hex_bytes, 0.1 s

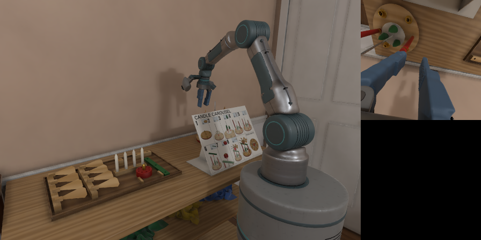R 121 239 1289, -10 98 16, -85 0 -53, 34. Base. Camera 507, 0 25 97, 100 0 0

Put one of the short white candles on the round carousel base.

84E91D84C80282A7F19E1800800800
